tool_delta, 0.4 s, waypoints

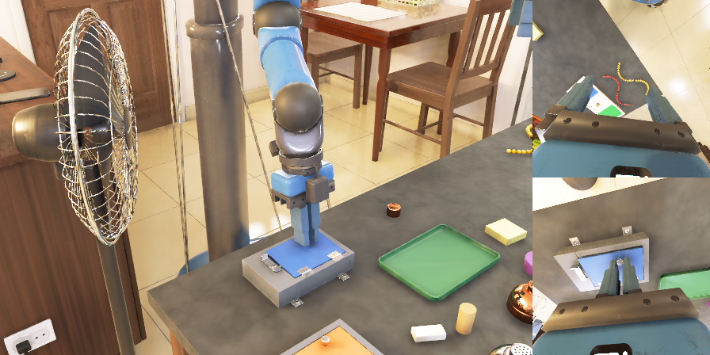R 60 516 721, 8 99 -10, 80 0 59, 11. L 538 271 1131, 0 100 0, 22 0 98, 94. Base. Camera 571, -1 49 87, 100 2 0

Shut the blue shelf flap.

R502499505500498500521 L500500500 B500500500
